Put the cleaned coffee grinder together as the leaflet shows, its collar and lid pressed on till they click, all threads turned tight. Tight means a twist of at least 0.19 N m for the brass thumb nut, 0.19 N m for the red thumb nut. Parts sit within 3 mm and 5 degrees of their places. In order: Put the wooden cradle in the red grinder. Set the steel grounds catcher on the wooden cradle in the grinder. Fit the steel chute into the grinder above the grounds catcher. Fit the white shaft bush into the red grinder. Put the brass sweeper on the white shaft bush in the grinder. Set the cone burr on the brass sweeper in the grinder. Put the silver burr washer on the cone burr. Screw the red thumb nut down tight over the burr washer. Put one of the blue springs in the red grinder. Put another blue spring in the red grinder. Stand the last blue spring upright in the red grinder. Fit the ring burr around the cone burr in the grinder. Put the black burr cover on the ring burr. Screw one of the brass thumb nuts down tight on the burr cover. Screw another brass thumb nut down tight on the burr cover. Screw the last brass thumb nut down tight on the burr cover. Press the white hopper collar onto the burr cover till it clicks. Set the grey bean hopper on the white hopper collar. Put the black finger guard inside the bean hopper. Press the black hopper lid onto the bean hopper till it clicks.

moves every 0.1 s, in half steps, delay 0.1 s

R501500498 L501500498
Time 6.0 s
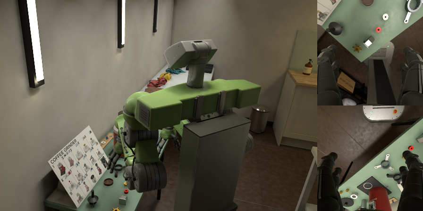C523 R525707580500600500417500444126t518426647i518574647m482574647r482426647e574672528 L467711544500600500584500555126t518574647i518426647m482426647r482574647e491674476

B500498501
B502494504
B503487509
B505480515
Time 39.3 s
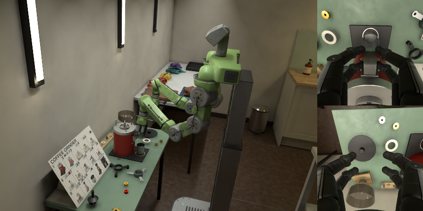C523 R503719719496600501475500403052t519465646i518534646m482534646r482466646e571681687 L483726655492600503474500403019t519517647i518483646m482482647r482519647e542690605

L502516500
Lr500478491
hold
hold
Lt500506500i500495500m500515493r500483492
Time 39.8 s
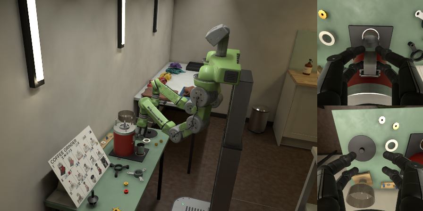C523 R503719719496600501475500403052t519465646i518534646m482534646r482466646e571681687 L483729655492600503474500403019t519517647i518483646m482482647r482519647e543691604

Lt500511500i500489500m500508494r500490493
Lt500513500i500487500m500504495r500495494
Lm500502496r500497496
Lm500500497r500499497
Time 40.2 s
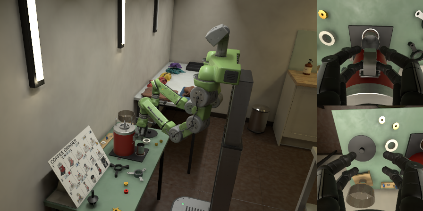C523 R503719719496600501475500403052t519465646i518534646m482534646r482466646e571681687 L483729655492600503474501403041t519529647i518472647m482480644r482519644e543691604

Lm500498499r500501499
L502498498m500497500r500503500
Lm500495501r500504502
Lm500493503r500506503
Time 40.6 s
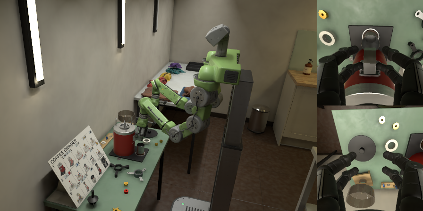C523 R503719719496600501475500403052t519465646i518534646m482534646r482466646e571681687 L483729655492600503474501403046t519531647i518469647m482478643r482521643e543691604

Lm500493503r500508503
Lm500494503r500507502
Lm500497501
hold
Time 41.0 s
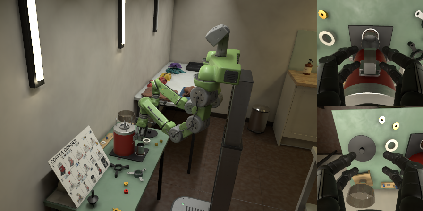C523 R503719719496600501475500403052t519465646i518534646m482534646r482466646e571681687 L483729655492600503474501403046t519531647i518469647m482470646r482529646e543691604

L502486498
L502466498
L503450495
L504442491
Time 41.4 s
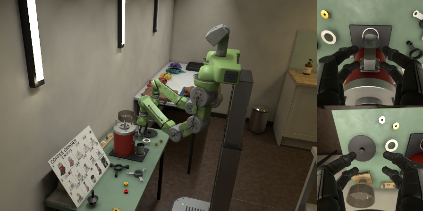C523 R503719719496600501475500403052t519465646i518534646m482534646r482466646e571681687 L483725655492600503474501403046t519531647i518469647m482469646r482531646e542690604

L506438474499500504500
L513438450500500508500
L519436428502500510500
L520434417503500512500
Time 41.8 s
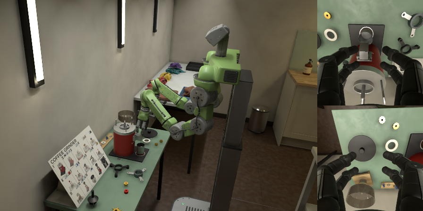C523 R503719719496600501475500403052t519465646i518534646m482534646r482466646e571681687 L485712648488599503474500403046t519531647i518469647m482469646r482531646e544686602

L518440424503500512500
L513454442502498508500
L508470463499498504500
L504488483
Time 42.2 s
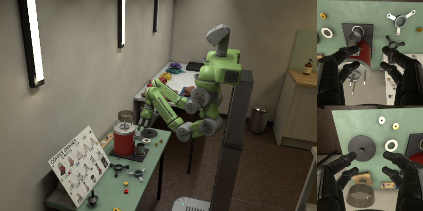C523 R503718718496600501475500403052t519465646i518534646m482534646r482466646e571681687 L488701634481598506475501403046t519531647i518469647m482469646r482531646e552682593

hold
hold
hold
R502492498 L502494500
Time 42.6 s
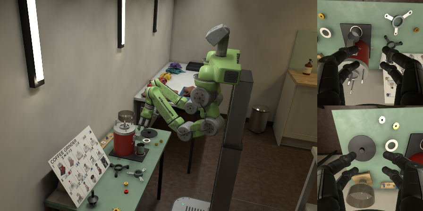C523 R503719719496600501475500403052t519465646i518534646m482534646r482466646e571681687 L488700633480598505475500403046t519531647i518469647m482469646r482531646e554680592

R502480500e498482500 L502480500e500480500
R502464500e498466500 L502464498e500464500
R502450500e498454500 L502450498e500452500
R502446498e498450500 L504446499e500450500
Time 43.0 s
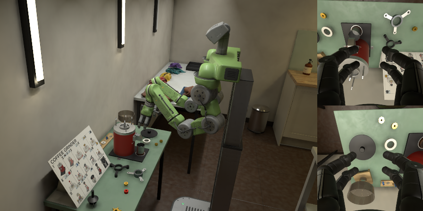C523 R503713719496600501475500403052t519465646i518534646m482534646r482466646e571678688 L488695633480598505475500403046t519531647i518469647m482469646r482531646e554676592

R502448498e498450500 L502450500e500452500
R502462500e500458500 L502462498e500462500
R502478500e502474500 L502478498e500478498
Re502490500
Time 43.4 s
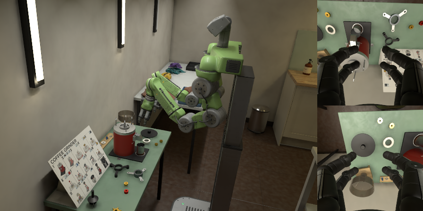C523 R503704719496600501475500403052t519465646i518534646m482534646r482466646e571668688 L488686633480598505475500403046t519531647i518469647m482469646r482531646e554666592

hold
hold
hold
B501500500
B507500500
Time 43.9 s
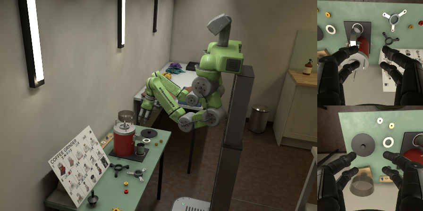C523 R503704719496600501475500403052t519465646i518534646m482534646r482466646e571666687 L488686633480598505475500403046t519531647i518469647m482469646r482531646e554665592

B517500500
B528500500
B538500500
B546499500
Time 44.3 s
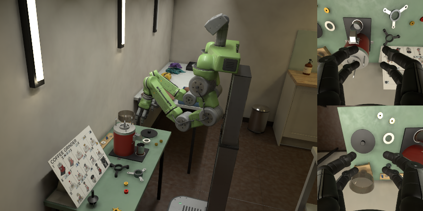C523 R496703720496600501475500403052t519465646i518534646m482534646r482466646e565666689 L482685634480598505475500403046t519531647i518469647m482469646r482531646e548665593

B552499500
R498502500 B555499500
B555500500
B553500500
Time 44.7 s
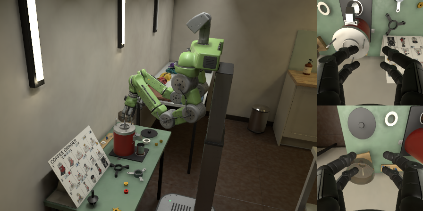C523 R474704727497600501475500403052t519465646i518534646m482534646r482466646e545666695 L459686641480598505475500403046t519531647i518469647m482469646r482531646e528665599

B549500500
B543499500
B535499500
B525500500
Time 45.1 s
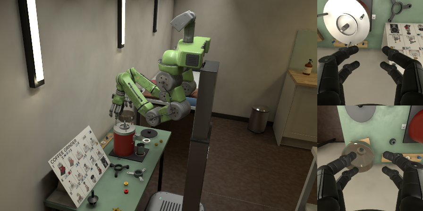C523 R455704732497600501475500403052t519465646i518534646m482534646r482466646e526666700 L440686646481598505475500403046t519531647i518469647m482469646r482531646e508665604

B515500499
hold
hold
hold
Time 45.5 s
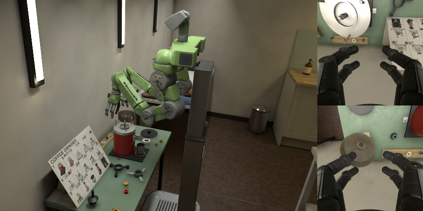C523 R450704733497600501475500403052t519465646i518534646m482534646r482466646e519666702 L435686647480598505475500403046t519531647i518469647m482469646r482531646e501665606

hold
hold
hold
hold
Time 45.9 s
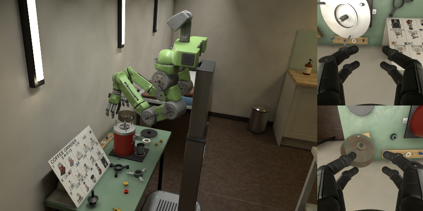C523 R450704733496600501475500403052t519465646i518534646m482534646r482466646e518666702 L435686647480598505475500403046t519531647i518469647m482469646r482531646e501665606

hold
hold
hold
Rm500501500
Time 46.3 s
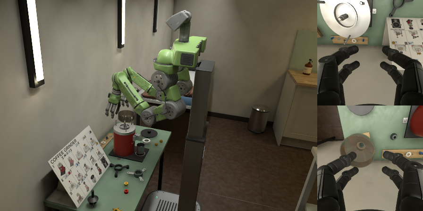C523 R450704733496600501475500403052t519465646i518534646m482534646r482466646e519666702 L435686647480598505475500403046t519531647i518469647m482469646r482531646e501665606

Rt500495502i500506502m500506502r500495502
Rt500483504i500518503m500518503r500483503
Rt500473503i500531502m500530502r500470502
Rt500470499i500533498m500533498r500467498
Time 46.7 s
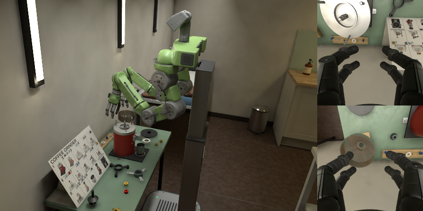C523 R450704733496600501475500403074t519455649i518545649m482545649r482456649e518666702 L435686647480598505475500403046t519531647i518469647m482469646r482531646e501665606

Ri500524497m500524497r500476497
Rt500486496
Rt500493498
hold
